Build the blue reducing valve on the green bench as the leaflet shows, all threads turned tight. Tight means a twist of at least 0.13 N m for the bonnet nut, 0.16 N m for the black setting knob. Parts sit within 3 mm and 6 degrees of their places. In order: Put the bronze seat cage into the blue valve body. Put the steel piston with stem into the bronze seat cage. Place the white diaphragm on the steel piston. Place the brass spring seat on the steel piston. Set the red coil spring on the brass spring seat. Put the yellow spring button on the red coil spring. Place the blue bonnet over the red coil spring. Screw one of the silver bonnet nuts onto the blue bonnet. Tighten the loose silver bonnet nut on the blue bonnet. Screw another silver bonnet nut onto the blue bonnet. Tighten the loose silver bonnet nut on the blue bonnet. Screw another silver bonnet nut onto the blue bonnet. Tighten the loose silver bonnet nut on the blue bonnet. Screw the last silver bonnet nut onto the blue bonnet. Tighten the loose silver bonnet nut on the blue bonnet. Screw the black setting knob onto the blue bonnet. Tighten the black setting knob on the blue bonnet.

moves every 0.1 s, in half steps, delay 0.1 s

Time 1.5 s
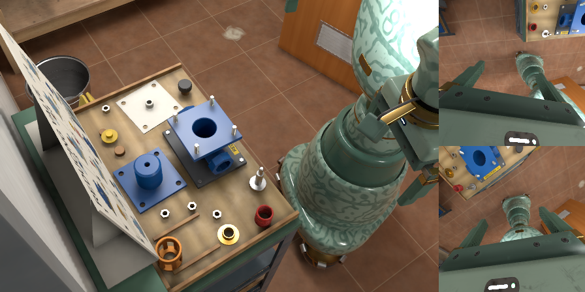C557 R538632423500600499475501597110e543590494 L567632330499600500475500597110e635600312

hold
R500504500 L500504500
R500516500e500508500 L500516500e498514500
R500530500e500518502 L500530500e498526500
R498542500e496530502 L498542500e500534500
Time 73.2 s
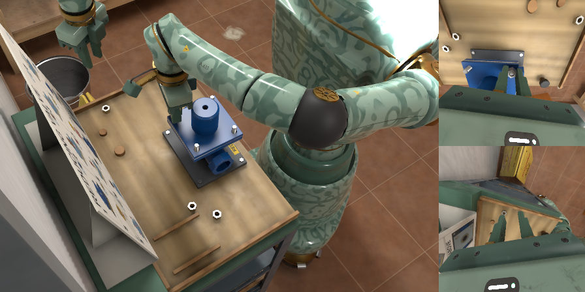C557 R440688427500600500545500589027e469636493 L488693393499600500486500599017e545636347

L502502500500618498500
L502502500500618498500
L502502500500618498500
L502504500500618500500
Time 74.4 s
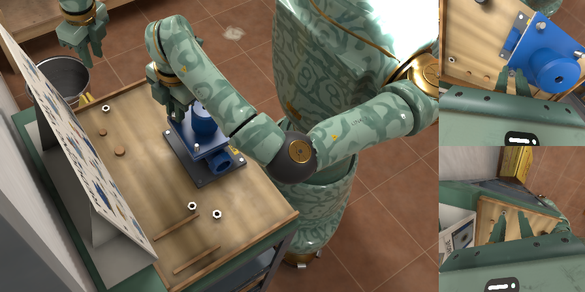C557 R441688427500600500545500589027e469636493 L488693394500600500556500417017e541660348

L498504498500618500500e500504500
L498504498500620500500e500504500
L496504498498618500500e500506502
L496504498498616500500e498502502
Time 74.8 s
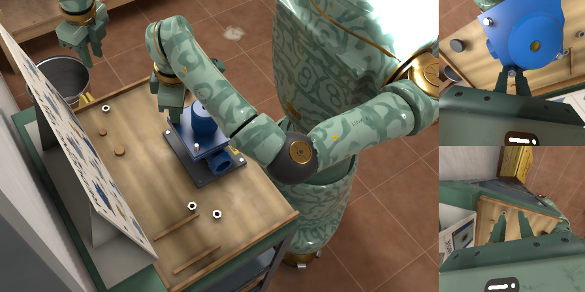C557 R441688427500600500545500589027e469636493 L488693393500600500470500404017e541660348

L496504500500610500500e500502500
L498504500500570500500
L498504500500524500500
hold
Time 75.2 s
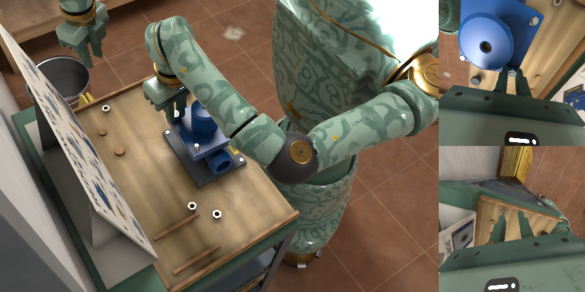C557 R441688427500600500545500589027e469636493 L488693393500600500420500440017e541661348

hold
L498504500500500500511
hold
L498500502500492500500
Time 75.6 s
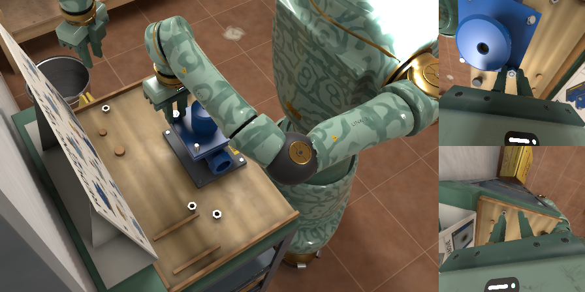C557 R440689427500600500545500589027e469636493 L488693393500600500419500441028e541661348

L502494502500452500500
L502492502500408502500
L502494500500390502500
L502498500500386500500
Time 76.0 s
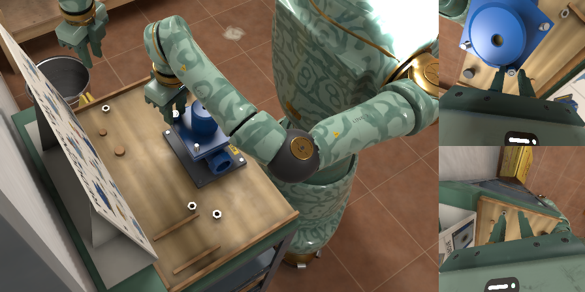C557 R440688427500600500545500589027e469636493 L488693393499600500465500406028e542654346

L502498500500386500500
L500498500500388500500
L500498500500388500500
L502498500500388502500
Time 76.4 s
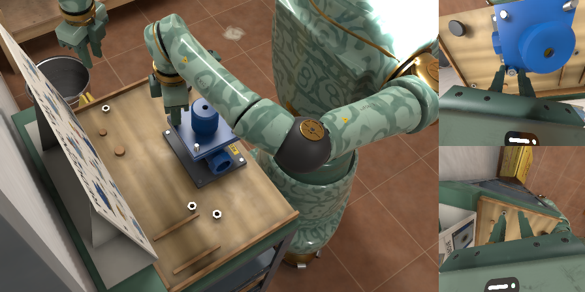C557 R440688427500600500545500589027e469636493 L488693393500600500549500413028e543644346

L502498500500386502500
L502498500500386500500
L502498502500386500500
L502498502500388500500
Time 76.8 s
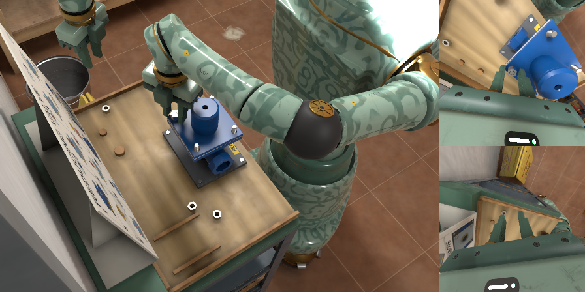C557 R440688427500600500545500589027e469636493 L488693393500600500596500472028e545634348

L502498502500388500500
L500498500500386502500
L500498500500386502500e513452522
L502498500500386500500e510466518
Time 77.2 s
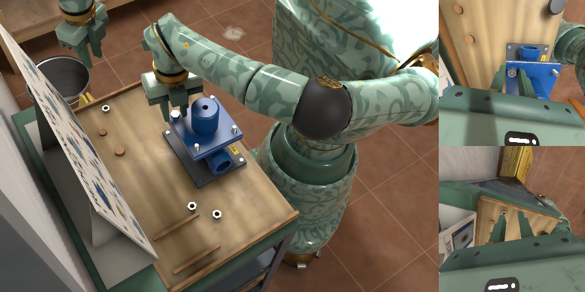C557 R440688427500600500545500589027e469636493 L488693393499600500577501564028e547625352

L502498502500388500500e502490508
L502500500500386500500e502498500
L500498498500388500500e500502498
L502498500500388500500e500502498
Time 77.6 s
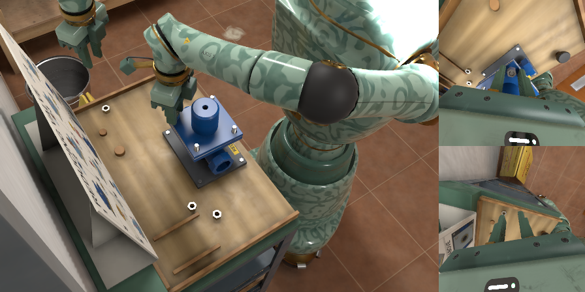C557 R440688427500600500545500589027e469636493 L488692393500600500501500600028e547624354

L502500502500386500500e504496500
L500500500500386502500e498502500
L500498500500386502500e498504498
L502498500500394500473e500500500
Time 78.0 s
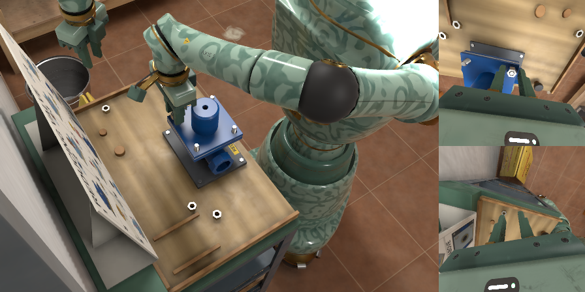C557 R440689427500600500545500589027e469637493 L488693393500600500431500573028e547624353

L502498500500436500500
L502498502500476500500
hold
L502498502500508500500
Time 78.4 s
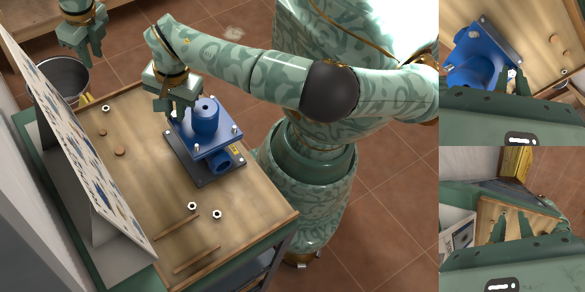C557 R440688427500600500545500589027e469636493 L488693393500600500408500540017e548623354

L502498502500550500500
L502500502500594500500
L502500502500612500500
L502500502500614500500
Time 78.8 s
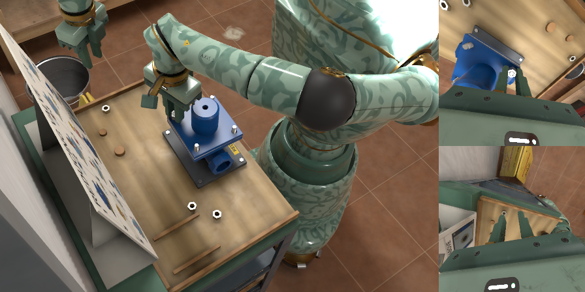C557 R440688427500600500545500589027e469636493 L488693393499600499445500584017e546629350

L502500500502616498500
L502500500500616498500
L502500500500616500500
L502500500500616500500
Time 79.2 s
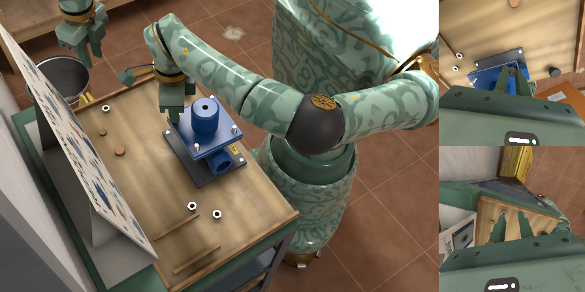C557 R440688427500600500545500589027e469636493 L488692393500600500520500598017e544639347

L502500500500614500500
L500500498500614498500
L500500498500614498500e490550502
L500500498500616500500
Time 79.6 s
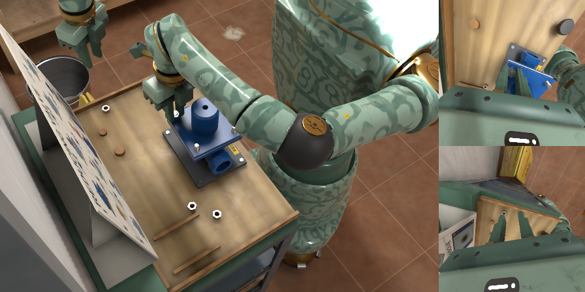C557 R440688427500600500545500589027e469636493 L488692394500600500589500547017e542649346

L500500498500614500500
L500500498500614500500
L498500498500616500500
L498500498500614500500
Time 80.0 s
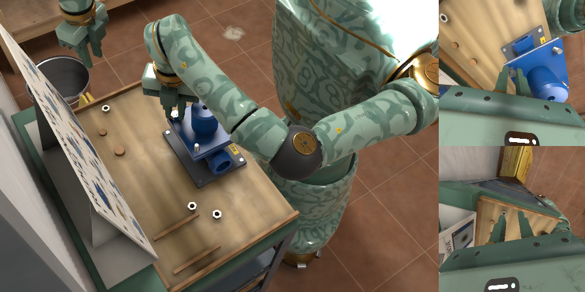C557 R440688427500600500545500589027e469636493 L488692394500600500592500462017e541658347

L498500498500614500500e498516504
L498500498500616500500e500502500
L498500498500616500500e500500500
L498500498500614500500e500502500
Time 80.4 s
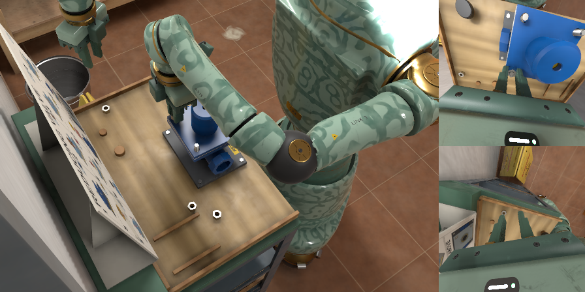C557 R441688427500600500545500589027e469636493 L488693393500600500518500402017e541660348

L498500498500614500500e500500500
L496500500500614500500e500502500
L496500500500614500500e500500500
L498500500500614500500e500502500
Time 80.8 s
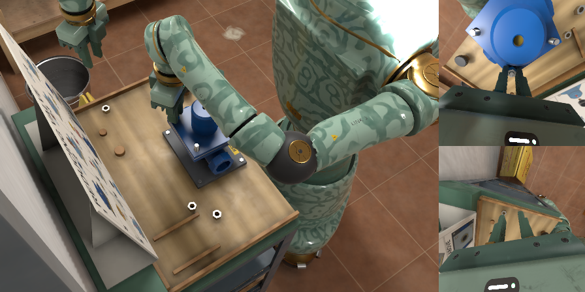C557 R441688427500600500545500589027e469637493 L488693393500600500445500416017e541660348

L498500500500616500500
L498500500500608500511
L498500502500568500500
hold
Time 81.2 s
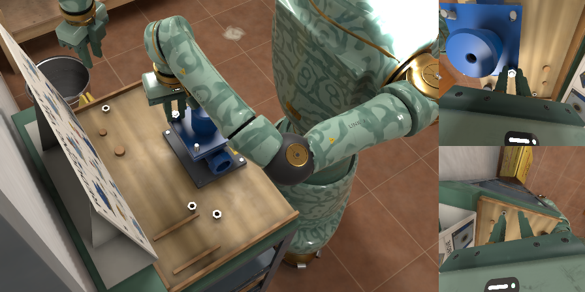C557 R440688427500600500545500589027e469636493 L488692393500600500402500483028e540665349

L500500502
hold
hold
L504498500500450500500
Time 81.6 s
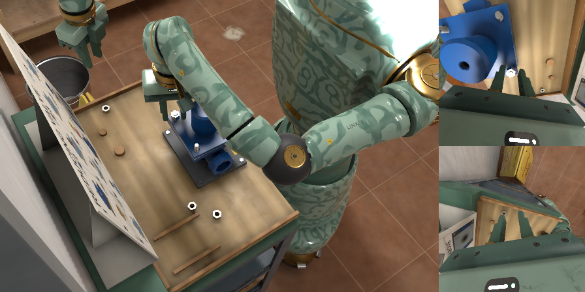C557 R440688427500600500545500589027e469636493 L488693393500600500401500486028e540665350

L504498500500402502500
L504498500500386502500
L502498500500384500500
L502498500502384500500
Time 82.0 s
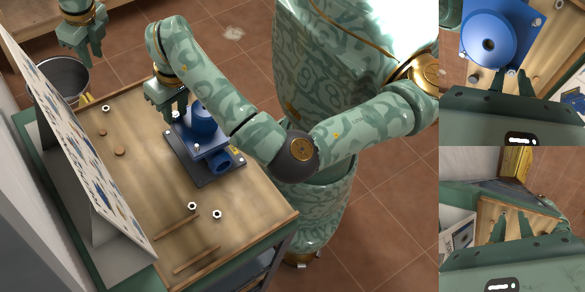C557 R440688427500600500545500589027e469636493 L488693393500600500452500412028e541656347

L502498500500384502500
L502498500500386502500e506466496
L502498500500384500500
L502500500500384500500
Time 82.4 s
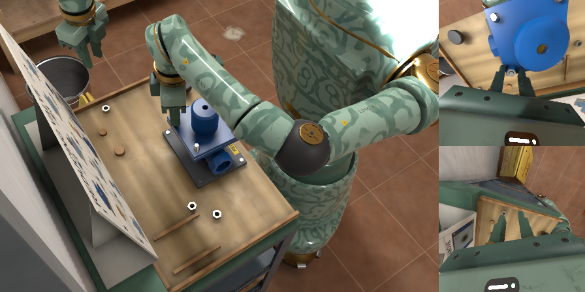C557 R440688427500600500545500589027e469637493 L488693393500600500538500407028e543647346

L500498500500384502500
L502498502500384502500
L502498500500384500500
L502498500502384500500
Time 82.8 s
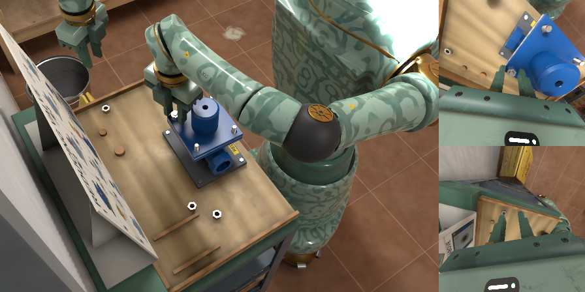C557 R440688427500600500545500589027e469637493 L488693393500600500596500471028e545637347

L502498502500384500500
L502498502500384500500e507452522
L502498502500384502500
L502496500500384502500
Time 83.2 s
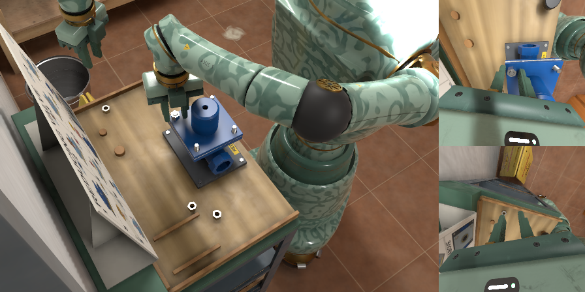C557 R440688427500600500545500589027e469636493 L488693393499600500588501548028e547627351

L502498500500386500500e506472518
L500498500500384500500e502488510
L500500500500384500500e500498502
L502498500500386500500e500502498
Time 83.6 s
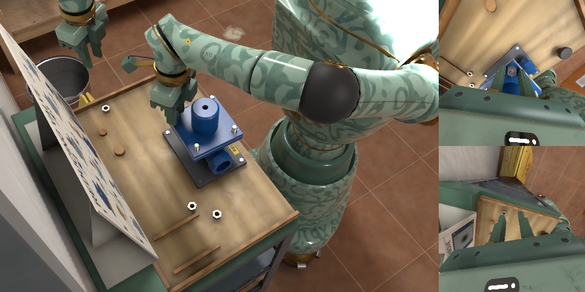C557 R440688427500600500545500589027e469636493 L488693393500600500519500598028e548623353

L502498500500384500500e500502498
L502500500500384500500e500502498
L500498500500390502473e498504498
L500500502500434502500
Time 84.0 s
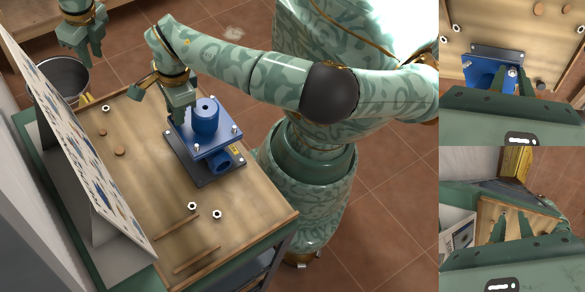C557 R440688427500600500545500589027e469636493 L488693393500600500437500578020e548624353

L502500500500478500500
L502500498500496500500
L502500498500508500500
L502500498500550500500
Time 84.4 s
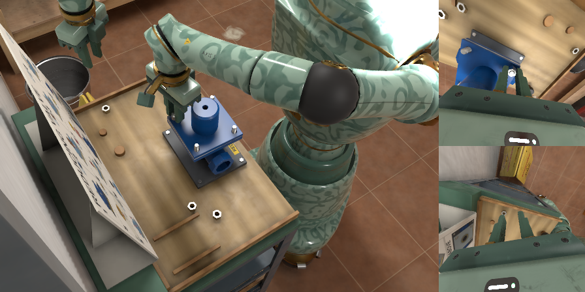C557 R440688427500600500545500589027e469637493 L488693393499600500431499573017e548624353

L502500498500594500500
L502500498500614500500
L502500498500618500500
L502500498500616500500
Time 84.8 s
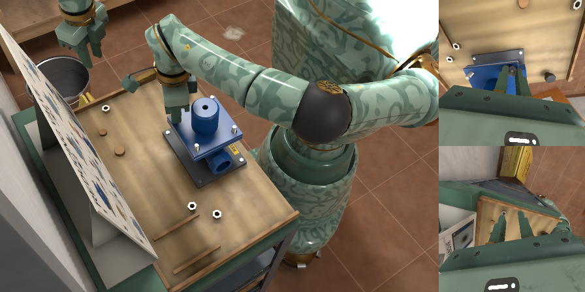C557 R440688427500600500545500589027e469637493 L488693393499600500503500600017e546633348

L500500498498618500500
L500500498498616500500
L500500500500616500500
L502500500500616498500
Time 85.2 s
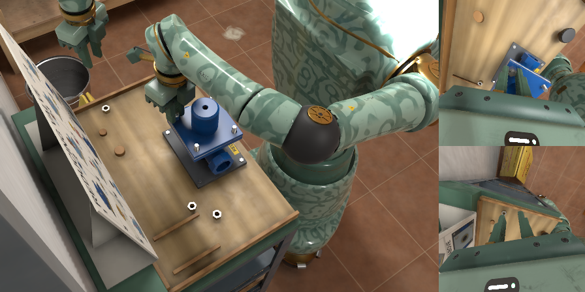C557 R440688427500600500545500589027e469637493 L488693393499600500581500559017e544643346

L502500500500616500500
L502500500500616500500
L502500500500616500500
L502502500500616500500
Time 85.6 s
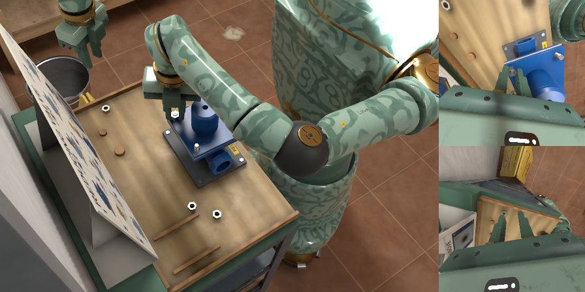C557 R440688427500600500545500589027e469637493 L488693393500600500597501474017e542652346

L502502500498616500500e492548510
L502502500498616500500
L502502500500616498500e496526508
L502502500500616498500e498510504
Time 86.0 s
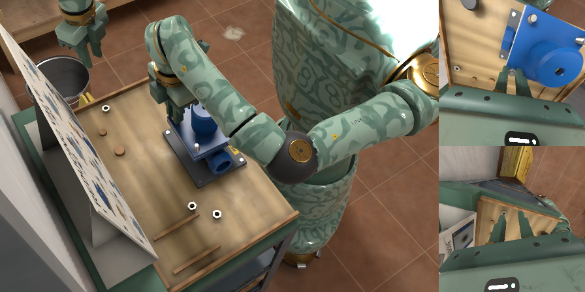C557 R440688427500600500545500589027e469636493 L488693393500600500531500405017e541660348

L502502498500616500500e500502500
L502502498500616500500e500498498
L502502498498616498500e500500500
L502502498498616498500e500498500
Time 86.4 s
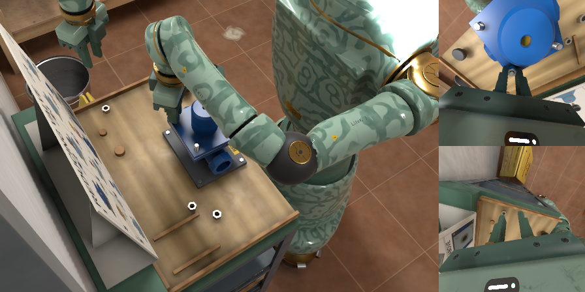C557 R440688427500600500545500589027e469636493 L488693394499600500445500417017e541661348

L502502498498618498500
L502502498498616498500
L502502498500608500511
L502502498500568500500
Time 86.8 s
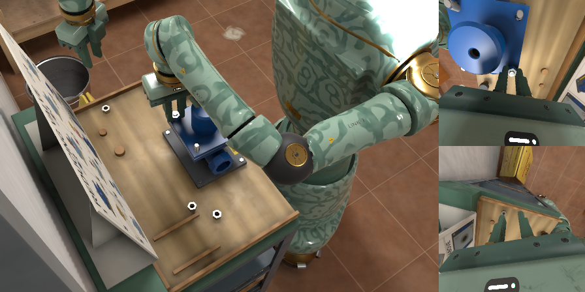C557 R440688427500600500545500589027e469636493 L488693393499600500403499477028e540665349

L502500500
hold
L502498502500500500500
hold
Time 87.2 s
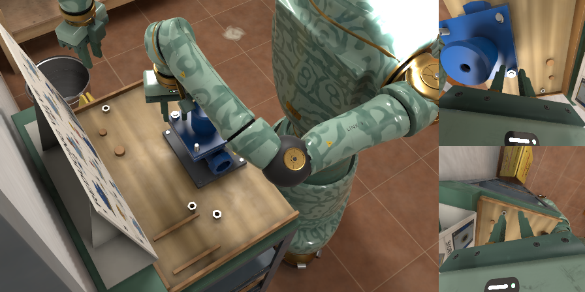C557 R440688427500600500545500589027e469636493 L488693393499600500401499487028e540666350

hold
L500500502500454500500
L500500502500406500500
L502498500500390500500
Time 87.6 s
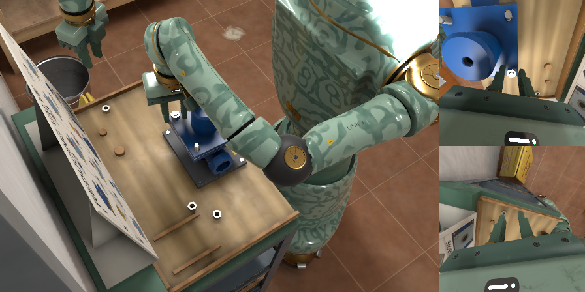C557 R440688427500600500545500589027e469636493 L488693393500600500416500445028e540663348

L502498500500392502500
L502498500500390502500
L502498500502390502500
L502496500502392500500
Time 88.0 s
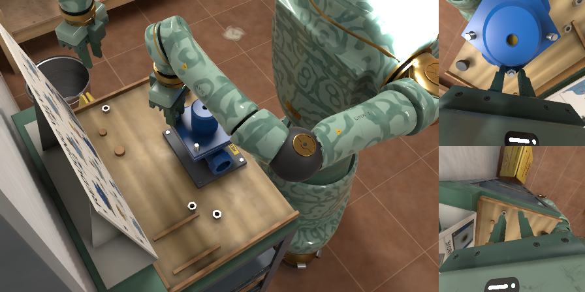C557 R440688427500600500545500589027e469636493 L488693393499600500475500403028e542653346

L502496500500392500500
L502498500500392500500
L502498502500394502500
L500498500500392502500
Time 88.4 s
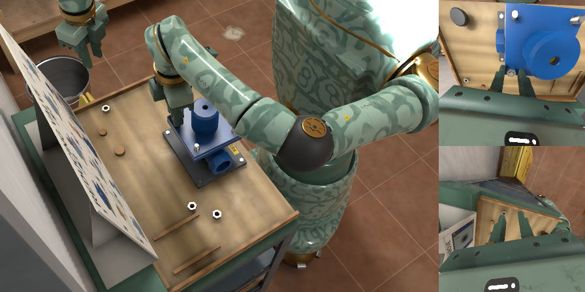C557 R440688427500600500545500589027e469636493 L488693393499600500554500416028e544644346

L500498500500390500500
L502498500500390500500
L502498500500392500500
L502498502500392500500
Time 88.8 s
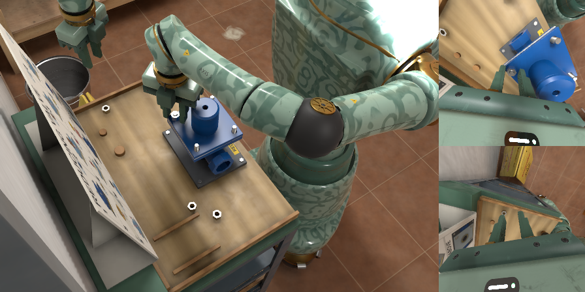C557 R440688427500600500545500589027e469636493 L488693393500600500600500495028e545635348

L502498502500392500500
L502498502500392502500
L502498500500392502500
L502498500500392500500
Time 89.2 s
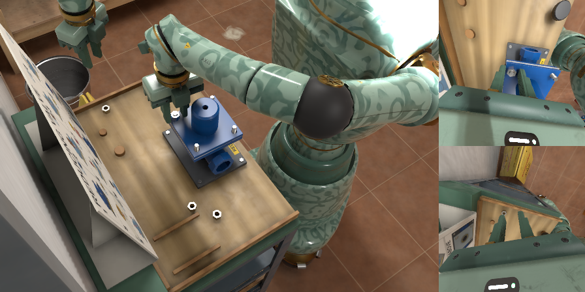C557 R440688427500600500545500589027e469636493 L488693393499600500571501571028e547626351

L500498500500392500500e504478516
L500498500500392500500e502494504
L502500500500392500500e500502498
L502498500500392500500e500500500
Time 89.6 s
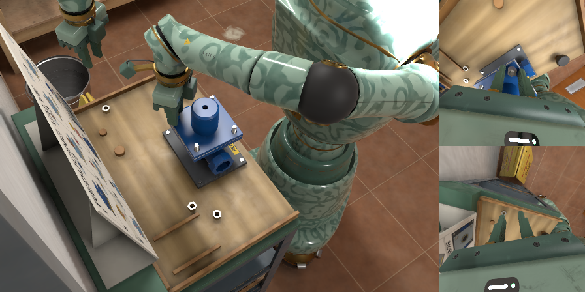C557 R440688427500600500545500589027e469636493 L488693393500600500505500600028e547624353

L502498502500392502500e500500500
L500500502500390502500e500500500
L500498500500398500473e500502498
L502498500500438500500
